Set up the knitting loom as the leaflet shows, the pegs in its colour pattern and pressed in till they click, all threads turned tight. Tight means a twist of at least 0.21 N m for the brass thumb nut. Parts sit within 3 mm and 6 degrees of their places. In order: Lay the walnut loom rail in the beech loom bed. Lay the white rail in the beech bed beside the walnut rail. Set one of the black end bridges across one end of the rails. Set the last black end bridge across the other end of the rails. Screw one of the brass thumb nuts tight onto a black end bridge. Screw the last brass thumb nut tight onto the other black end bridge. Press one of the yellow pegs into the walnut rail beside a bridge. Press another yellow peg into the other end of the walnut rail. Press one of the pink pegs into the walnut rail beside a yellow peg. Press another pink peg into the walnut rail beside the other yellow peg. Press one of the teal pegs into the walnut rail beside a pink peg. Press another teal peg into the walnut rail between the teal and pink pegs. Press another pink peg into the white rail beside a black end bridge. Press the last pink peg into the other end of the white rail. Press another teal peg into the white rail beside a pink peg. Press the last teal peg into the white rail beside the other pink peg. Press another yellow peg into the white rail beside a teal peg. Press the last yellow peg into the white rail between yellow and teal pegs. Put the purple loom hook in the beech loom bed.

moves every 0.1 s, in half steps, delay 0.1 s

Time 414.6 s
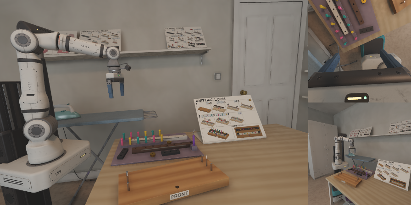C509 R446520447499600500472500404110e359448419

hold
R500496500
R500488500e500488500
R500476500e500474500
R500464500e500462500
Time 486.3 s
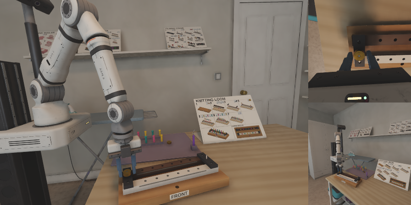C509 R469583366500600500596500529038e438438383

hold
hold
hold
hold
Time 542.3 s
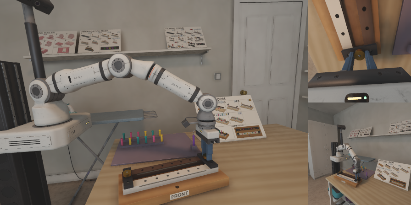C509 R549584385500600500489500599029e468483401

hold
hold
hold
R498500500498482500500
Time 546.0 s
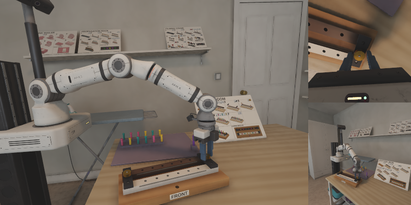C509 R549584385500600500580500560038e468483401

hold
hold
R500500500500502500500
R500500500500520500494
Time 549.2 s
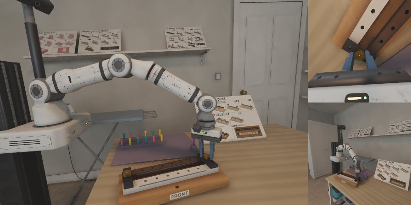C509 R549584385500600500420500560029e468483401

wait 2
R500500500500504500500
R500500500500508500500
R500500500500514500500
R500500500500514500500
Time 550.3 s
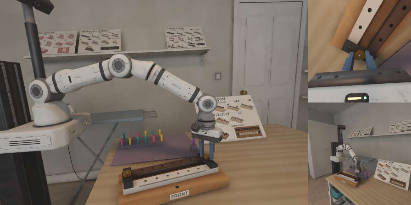C509 R549584385500600500425500566029e468483401

hold
hold
hold
hold
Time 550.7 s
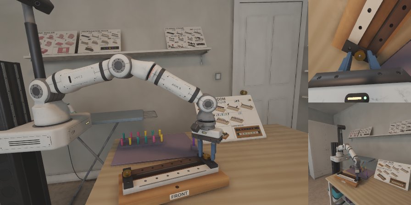C509 R549584385500600500426500567041e468483401

R499490502
R497472503
R486462510500496498500
R465468525500488500500
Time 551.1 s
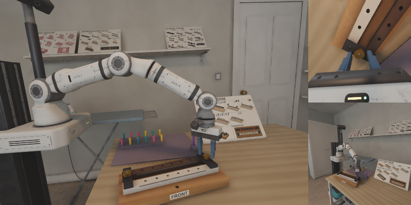C509 R549581386500600500426500567041e467481401

R439482546500480500496
R417492564500476500500
R404496576500472500493
R398498579500470502500
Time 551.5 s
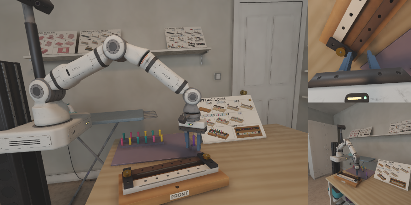C509 R535578396501600500417501556035e463464406

R396500580500468502497
R396502578500468502500
R396502578500468500497
R396500580500470502500
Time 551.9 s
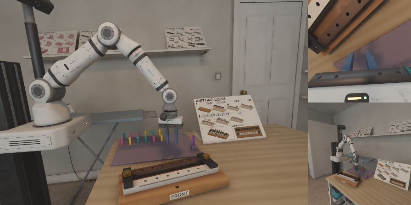C509 R513578413500600500406501535028e455448415

R396500580500470502500
R398500579500468502500
R396502580500468502500
R396500580500470502500
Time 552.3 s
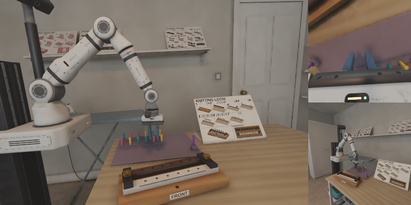C509 R492578429500600499401500513028e448438425

R396500580500470500500
R398500579502470500500
R400502577502470501500
R406506571500472502500
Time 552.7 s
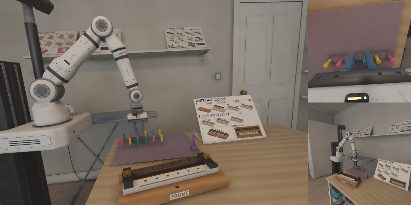C509 R470578446501600500400501491028e440432436

R422516559500476502500
R450526539500484502500
R476528520
R491518506
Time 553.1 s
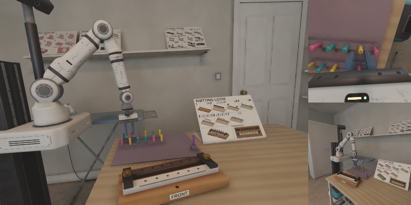C509 R456582456500600499403500476028e436432447

R499504502502500500500
hold
hold
hold
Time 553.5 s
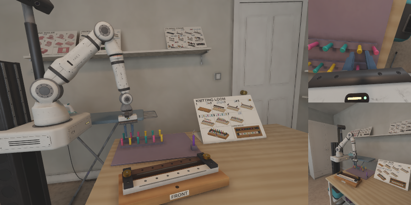C509 R456583457500600500403500476028e437433449

R501518498
R501536496
R501542496
R500536498
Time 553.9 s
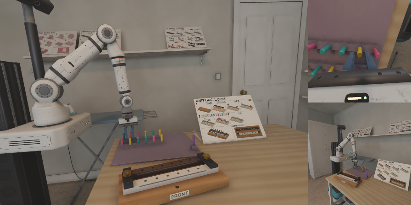C509 R456588456500600500403500476028e439436449

R500520500
R500508500
hold
R500500500500500500472
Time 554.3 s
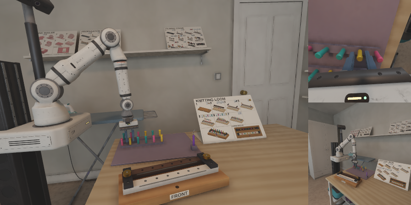C509 R456592456500600500403500476028e443441451

R500498500
hold
hold
hold
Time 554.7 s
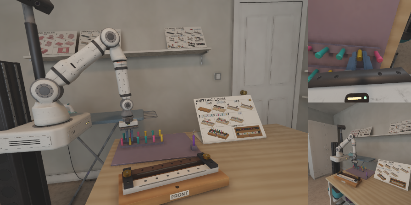C509 R456591456500600500403500476015e443440451

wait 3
R500480500
R501464498
R506460482
R511470460
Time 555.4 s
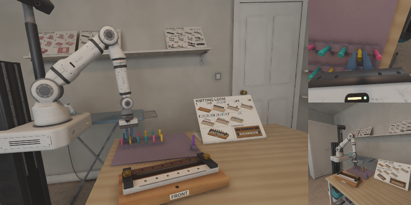C509 R456588456500600500403500476015e440437450

R522476431
R532478405
R538478387
R540478381
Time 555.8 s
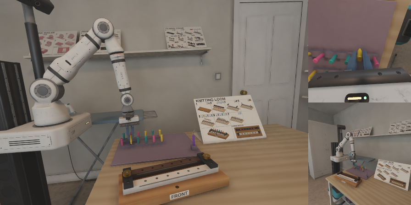C509 R460582443500600501403500476015e440432438

R540478379
R539478377
R539476377
R540476379
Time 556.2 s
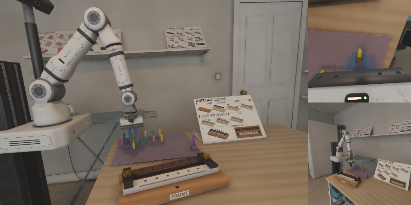C509 R468578418500600501403500476015e440430418

R540476379496500499500
R540478379
R538482387498500500500
R533490401
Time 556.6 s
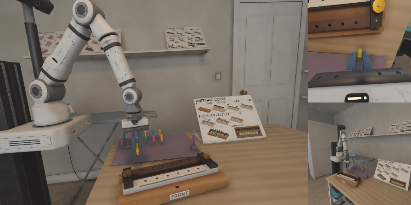C509 R476573393500600500403500476015e438430403

R524508430
R513524460
R506520484
hold
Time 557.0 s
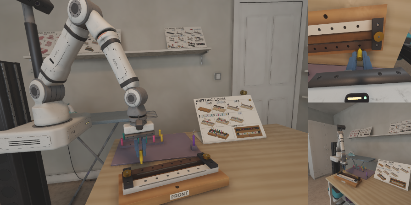C509 R482574378500600500403500476015e439434394

R500498500
hold
R500502500
R500506500
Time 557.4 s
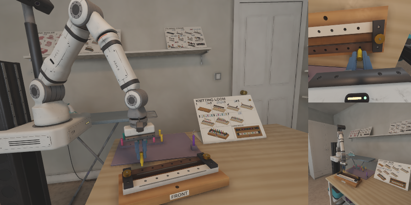C509 R482575377500600500403500476015e440434393

R500512500
R498518500
R498522500
R500520500
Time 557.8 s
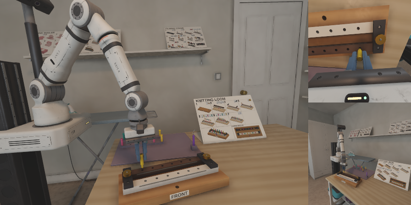C509 R482577377500600500403500476015e441436393

R500516500
R500508500
hold
hold
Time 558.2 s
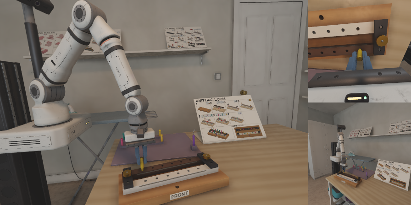C509 R482580377500600500403500476015e443438392

R500510500
R500516500
R500520500
R500518500
R500520500
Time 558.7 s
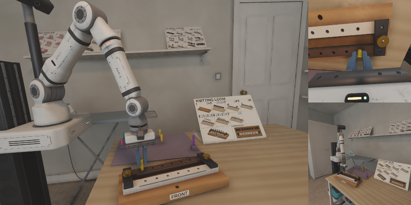C509 R482582377500600500403500476015e444439392

R500518500
hold
hold
R500508500
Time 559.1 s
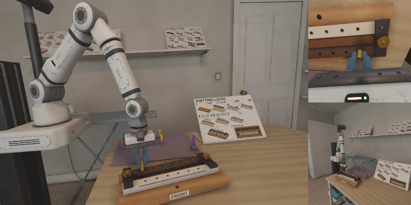C509 R482583377500600500403500476015e444440392

R500504500
R500502500
hold
hold
R500502500500500500511
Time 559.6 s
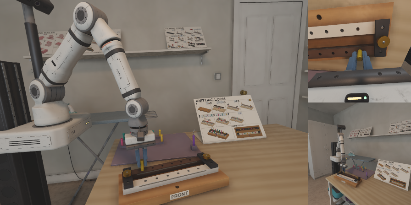C509 R482583377500600500403500476015e444440392

hold
hold
hold
R500486500
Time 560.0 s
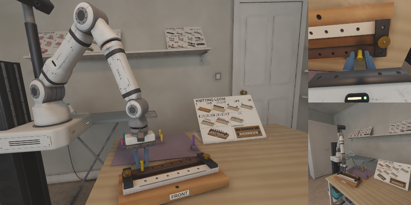C509 R482583377500600500403500476026e444440392

R500464500
R501452506
R502456518
R511472545
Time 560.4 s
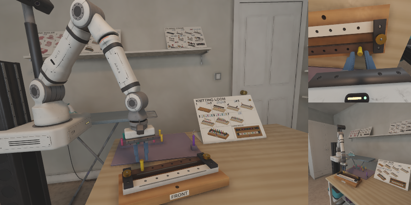C509 R482576378500600500403500476026e441436393

R524488579
R531500606
R535506621
R536508627
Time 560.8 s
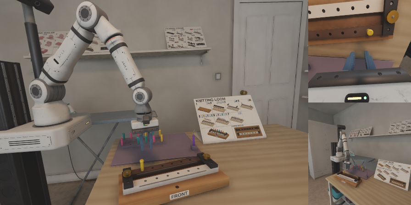C509 R487574395500600500403500476026e442434403

R537508631
R537506631
R537506631
R537506629
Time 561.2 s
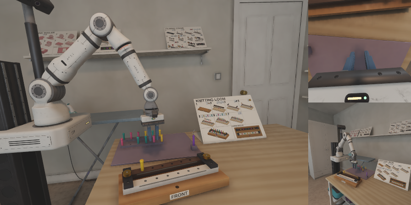C509 R495576422499600499403499476026e446436419

R537508629
R536510627
R535512621
R528518596
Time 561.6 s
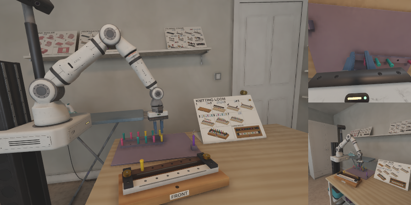C509 R502577449500600499403499476026e449442436

R517530560
R509530527
R504516509
R500502502
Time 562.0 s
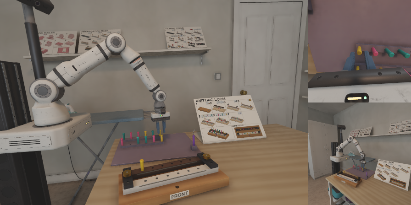C509 R506583460499600499403499476026e452449444

hold
hold
hold
R500518502
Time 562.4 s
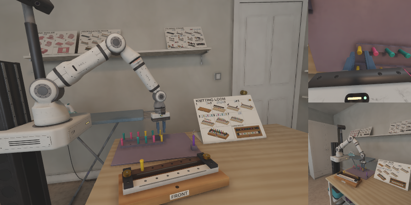C509 R506583460500600500403500476026e452449444

R501536504
R500544502
R500536500
R498522500
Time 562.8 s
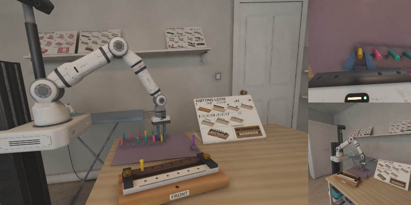C509 R506590461499600500403499476026e454454445

hold
R500500500
R500498500500500500475
hold
R500500500
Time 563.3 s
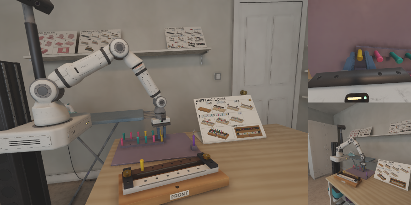C509 R506592461500600500403500476026e456456446

hold
hold
hold
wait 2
R500480500
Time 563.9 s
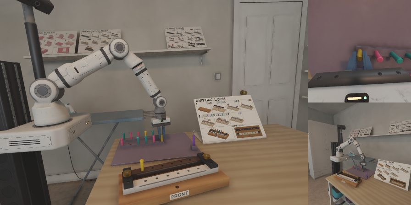C509 R506592461500600500403500476015e456456446

R501462496
R507456478
R515468453
R529474420
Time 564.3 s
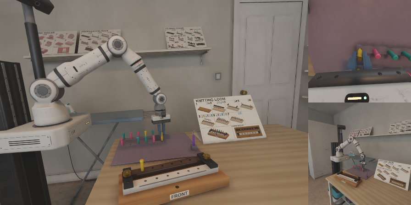C509 R506586459500600500403500476015e454452444

R540476395
R544474380
R547472375
R547472375
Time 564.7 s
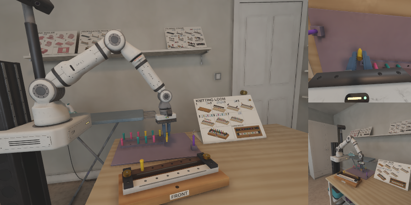C509 R514580439500600500403500476015e455450431

R549472374
R547474375
R545476377
R542478382
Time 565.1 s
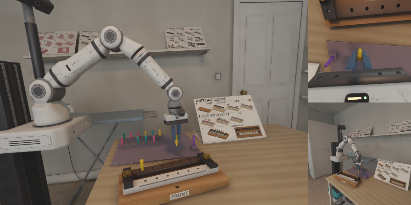C509 R524575413500600500403500476015e457451416

R540484395
R528504425
R518522456
R508520482
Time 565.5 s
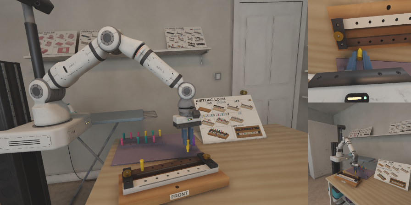C509 R532572391500600501403500476015e459457404

hold
hold
hold
R499508502
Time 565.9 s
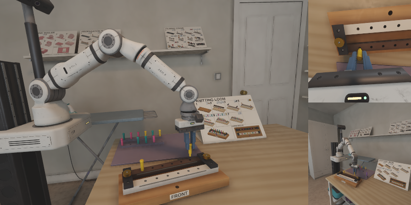C509 R533575389500600500403500476015e460459403

R499516504
R499522504
R500522502
R500520500
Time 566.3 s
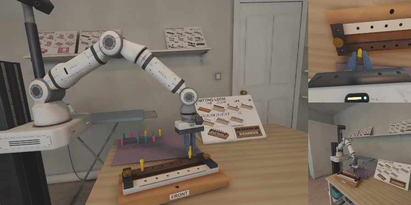C509 R533578390500600500403500476015e461461403

R500516500
hold
hold
hold
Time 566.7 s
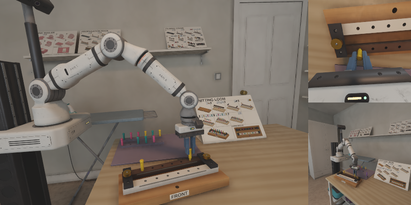C509 R533581390500600500403500476015e462463403

R500510500
R500518500
R500522500
R500520500
R500522500
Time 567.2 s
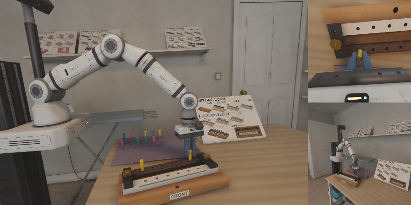C509 R533582390500600500403500476015e462464403

R500520500
R500516500
hold
R500510500
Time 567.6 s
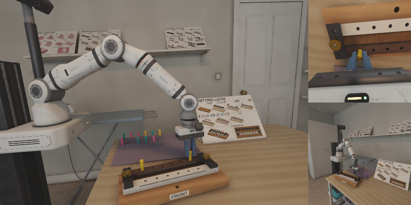C509 R533583390500600500403500476015e463465403

R500506500
R500504500
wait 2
R500500500
hold
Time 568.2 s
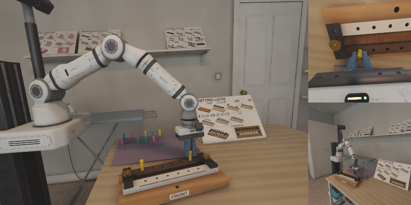C509 R533583390500600500403500476015e462465403

hold
hold
R500500500500500500511
hold
hold
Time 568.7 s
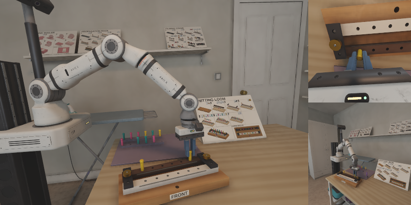C509 R533583390500600500403500476020e462465403

hold
R500492500
R500472500
R497458503
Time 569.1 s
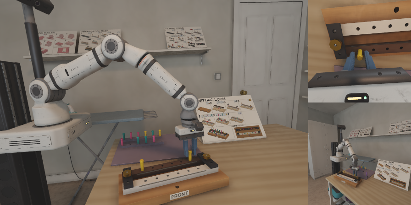C509 R533582390500600500403500476026e462464403

R492456510
R483468529
R469482555
R455496582
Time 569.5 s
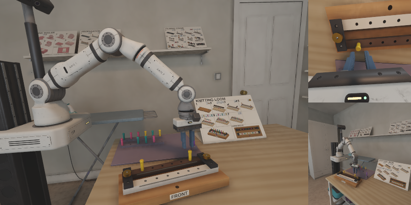C509 R530574394500600500403500476026e459458405

R445504600
R439508610
R435508611
R435506611
